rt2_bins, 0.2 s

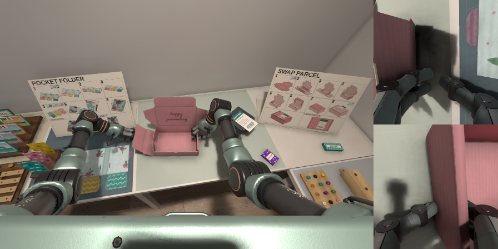R 526 -59 814, -13 36 -92, 5 93 36, 3, tips 0 -5 140, 12 14 146, -12 15 144. L 512 262 831, 0 -72 -69, 0 69 -72, 10, tips 0 14 145, 12 -12 147, -12 -13 147. Base. Head 0 56. Camera 120 0 1546, 56 0 -83, 0 -100 0

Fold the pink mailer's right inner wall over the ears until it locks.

0 128 128 127 115 134 130 255 128 128 128 128 128 128 128 128 128 128 128 128 128 128 128 235 128 128 128 128 128 128 128 128 128 128 128 128 128 128
